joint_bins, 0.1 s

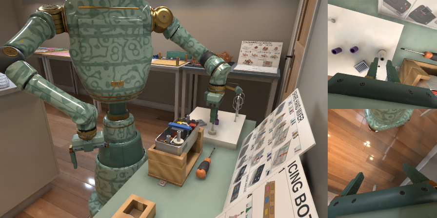R joints 71 25 -119 88 -131 62 -120, 386 -140 774, 0 0 -100, 0 100 0, 110. L joints 21 50 -24 102 93 -118 -68, 403 371 904, 0 -1 -100, 73 -68 0, 24. Torso joints 412. Base. Camera 1118 -67 1283, -88 27 -38, 29 96 0

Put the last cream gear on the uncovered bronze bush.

128 128 128 128 128 128 128 255 126 127 129 126 124 131 124 55 128 128 128 128
